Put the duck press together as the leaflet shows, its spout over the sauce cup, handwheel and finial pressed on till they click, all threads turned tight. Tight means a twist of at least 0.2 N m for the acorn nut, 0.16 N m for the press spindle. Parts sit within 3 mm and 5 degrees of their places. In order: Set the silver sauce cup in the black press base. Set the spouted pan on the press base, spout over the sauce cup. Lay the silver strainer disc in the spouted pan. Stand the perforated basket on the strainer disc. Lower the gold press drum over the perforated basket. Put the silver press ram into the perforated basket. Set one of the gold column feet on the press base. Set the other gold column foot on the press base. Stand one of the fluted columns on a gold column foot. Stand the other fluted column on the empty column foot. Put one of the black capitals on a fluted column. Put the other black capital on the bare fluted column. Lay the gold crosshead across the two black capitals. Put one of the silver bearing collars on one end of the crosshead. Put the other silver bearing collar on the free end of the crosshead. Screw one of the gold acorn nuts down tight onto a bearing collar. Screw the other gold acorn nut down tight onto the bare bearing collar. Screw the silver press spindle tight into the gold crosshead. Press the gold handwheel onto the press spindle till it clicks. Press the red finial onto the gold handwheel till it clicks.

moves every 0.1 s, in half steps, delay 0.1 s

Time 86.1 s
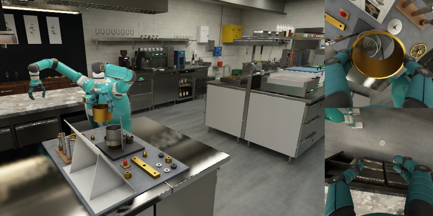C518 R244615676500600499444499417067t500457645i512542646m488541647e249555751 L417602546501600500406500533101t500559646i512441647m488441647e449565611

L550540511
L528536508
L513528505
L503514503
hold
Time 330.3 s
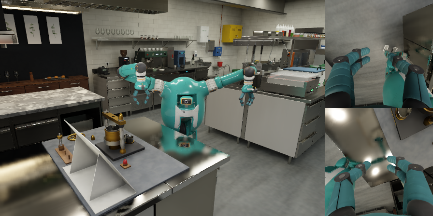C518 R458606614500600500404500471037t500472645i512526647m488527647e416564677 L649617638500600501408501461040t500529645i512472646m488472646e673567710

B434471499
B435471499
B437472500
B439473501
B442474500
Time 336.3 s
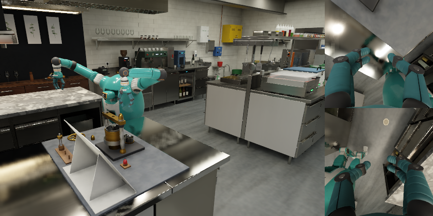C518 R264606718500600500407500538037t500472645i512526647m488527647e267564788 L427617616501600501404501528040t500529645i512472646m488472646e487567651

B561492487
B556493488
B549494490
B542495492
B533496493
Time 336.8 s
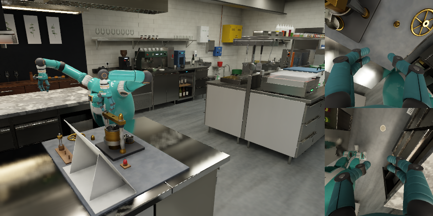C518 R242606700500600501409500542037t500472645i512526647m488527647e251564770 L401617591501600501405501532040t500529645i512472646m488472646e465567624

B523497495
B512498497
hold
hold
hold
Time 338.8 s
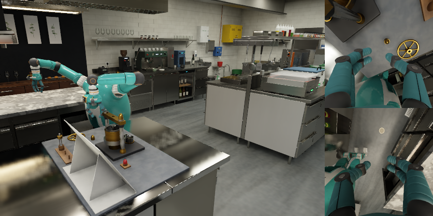C518 R237606695500600500410500543037t500472645i512526647m488527647e247564767 L389627583501600501404501473035t500527645i512474647m488474647e456568615

L483530498500438500500m500499500e486494491
L483530498500438500500e484492493
L484526500498438500500
L485526499498436500500
L487526499500436500500
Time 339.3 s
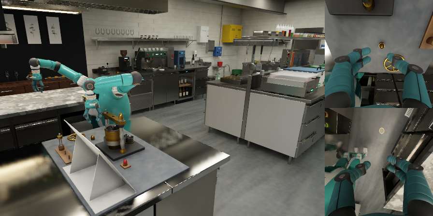C518 R237606695500600500410500543037t500472645i512526647m488527647e247564767 L385633583501600500430501429037t500527646i512474647m488474647e452567613

L488524501500438502500
L490520500500438500500
L492520502500436500500e489494496
L492520502500436500500
L492518502498438500500
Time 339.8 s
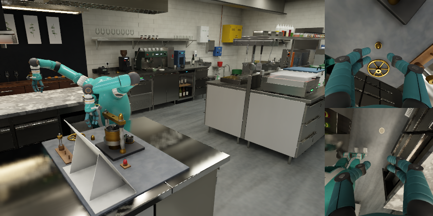C518 R237606695500600500410500543037t500472645i512526647m488527647e247564767 L382640583501600501483501402037t500527646i512474647m488474647e449566612

L495518503498438500500
L495518503500440502500
L497516505500448500500
L498516502500458500500
L500520502500474500500
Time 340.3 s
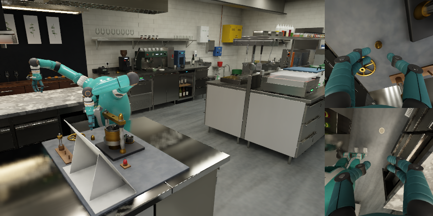C518 R237606695500600500410500543037t500472645i512526647m488527647e247564767 L381644584501600500535500406037t500527646i512474647m488474647e447567611

L502522500500488500500
L500514500500496500500
hold
hold
hold
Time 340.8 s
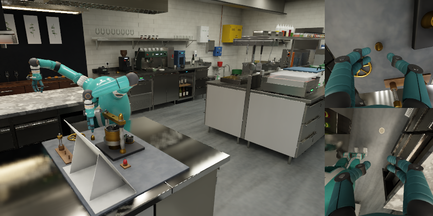C518 R237606695500600500410500543037t500472645i512526647m488527647e247564767 L381648584501600500543500410037t500527646i512474647m488474647e447568610

L500512498
L502526498e495500497
L502538498498498500500
L500544498
L500546500
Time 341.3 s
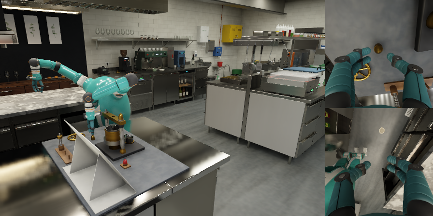C518 R237606695500600500410500543037t500472645i512526647m488527647e247564767 L381655584501600500544499410037t500527646i512474647m488474647e445569609

L500542500
L500534500500500502500
L500524500
L500512500
hold
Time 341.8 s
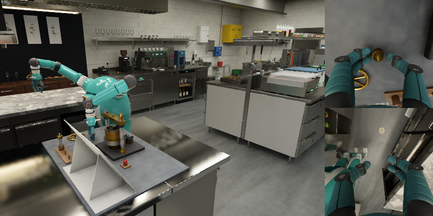C518 R237606695500600500410500543037t500472645i512526647m488527647e247564767 L381663584500600500544500410037t500527646i512474647m488474647e444571607

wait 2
Lt500495500i500505500m500506500
hold
Lt500495500i500506500
Lt500495500i500506500m500506500
Lt500495500i500506500m500506500
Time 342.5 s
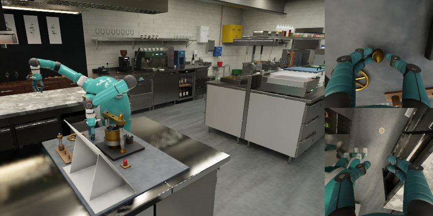C518 R237606695500600500410500543037t500472645i512526647m488527647e247564767 L381663584500600500544500410027t500523646i512479647m488479647e444572607

Lt500495500i500506500m500506500
Lt500495500i500501500m500506500
Lt500499499i500502499m500501499
Lt500490496i500509497m500508497
Lt500481491i500517493m500515493
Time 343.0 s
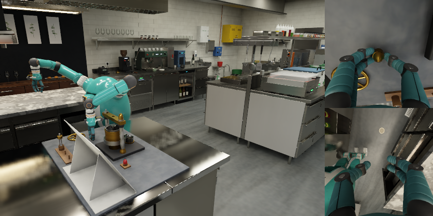C518 R237606695500600500410500543037t500472645i512526647m488527647e247564767 L381663584500600500544500410020t500519646i512482647m488484647e444572607

Lt500481492
hold
Lm500513495
hold
hold
L500488500
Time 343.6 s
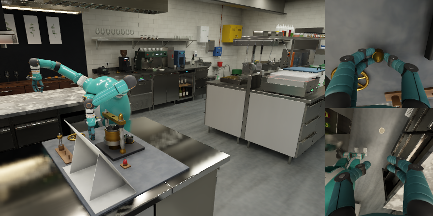C518 R237606695500600500410500543037t500472645i512526647m488527647e247564767 L381663584500600500544500410016t500518645i512483646m488486646e444572607

L500472500
L500450500
L500432500
L503416497500494500500t500479490i500517493m500515494e515474519
L508406492500488500500t500477489i500519492m500517493
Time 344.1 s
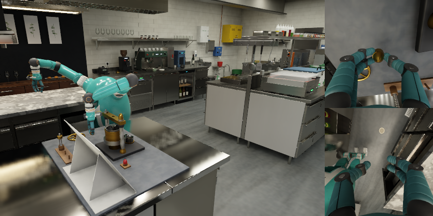C518 R237606695500600500410500543037t500472645i512526647m488527647e247564767 L381649583499600500546500411016t500518645i512483646m488486646e448568610

L516404488500478498500t500475487i500521491m500519492
L523406485500468498500t500475488
L528410479502462500500
L532412477502460500500t500476488
L536414476500458500500
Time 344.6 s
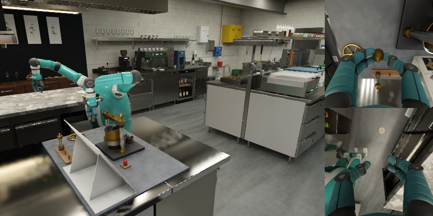C518 R237606695500600500410500543037t500472645i512526647m488527647e247564767 L388621578500600500572500431015t500517644i512483646m488486646e453564615

L539418475500454500500
L543424474500450500500e507488513
L545430472500448500500e505486511
L547440471500446498500e502488510
L547452473500444498500
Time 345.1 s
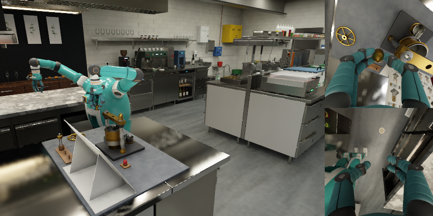C518 R237605695500600500410500543037t500472645i512526647m488527647e247564767 L399603571500600500595500468015t500517644i512483646m488486646e455561619

L545466473500444500500
L546474475498446500500
L540488479500454500500
L531500485500462500500
L520510489500476498500
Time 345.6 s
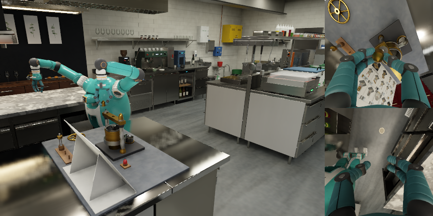C518 R237606696500600500410500543037t500472645i512526647m488527647e247564767 L411598565500600499599500513015t500517644i512483646m488486646e457562620

L511512493500488498500
L505508497
hold
L500500500500500500500
hold
L500500500
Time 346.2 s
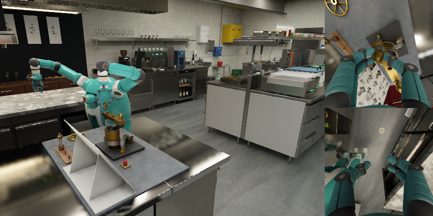C518 R237606695500600500410500543037t500472645i512526647m488527647e247564767 L412600565501600499598499519015t500517644i512483646m488486646e458563620

L502502500501500504500
L504506501501500506500
L504506501
L502508500500500502500
L500508500
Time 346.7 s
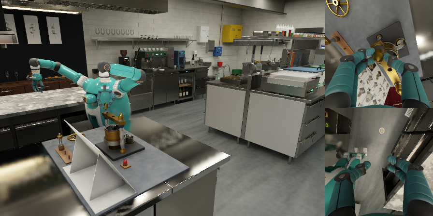C518 R237606695500600500410500543037t500472645i512526647m488527647e247564767 L413602565498600500598502519015t500517644i512483646m488486646e459564620

L500510500
L500510500
L500508500
L500504500
L500502500
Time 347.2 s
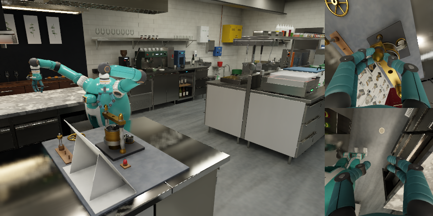C518 R237606695500600500410500543037t500472645i512526647m488527647e247564767 L413604565498600500598502519015t500517644i512483646m488486646e460565620

hold
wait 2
L500502500
L500506500
L500506500
hold
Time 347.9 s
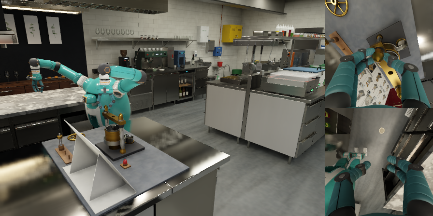C518 R237606696500600500410500543037t500472645i512526647m488527647e247564767 L413605565498600500598502519015t500517644i512483646m488485646e460565620

hold
L500500500500508500500
L500500500500544500500
L500500498500582500500
L500500498498600500500e496496499
L500500498498604498500
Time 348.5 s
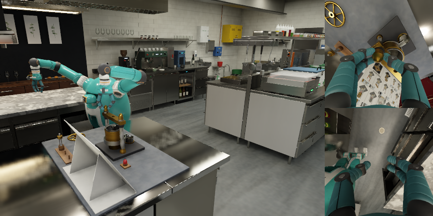C518 R237606696500600500410500543037t500472645i512526647m488527647e247564767 L413605564498600501598503478015t500517644i512484646m488485646e460565620

L500500498498604498500
L502502498500604498500
L502500498500606498500
L502500498498606498500
L502500498498604500500e500500502
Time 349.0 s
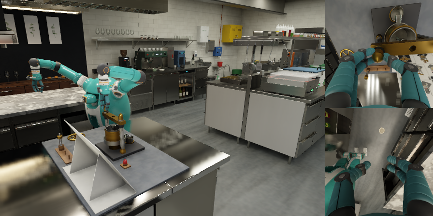C518 R237606696500600500410500543037t500472645i512526647m488527647e247564767 L412605564500600502536502407015t500516644i512484646m488485646e459566619

L502500498498604500500
L502500498498604500500
L502502498498604500500
L502502498498604500500e501498504
L502500498496604501500
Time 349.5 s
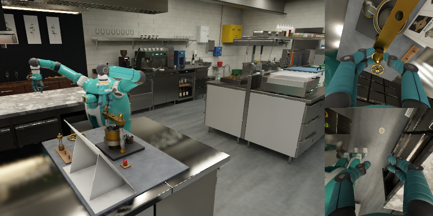C518 R237606696500600500410500543037t500472645i512526647m488527647e247564767 L412605564500600502443501418015t500516644i512484646m488485646e458565619

L502500498498604500500
L502502498498604500500
L502502498498606500500
L502500498498606500500
L502500498498604500500e500498502
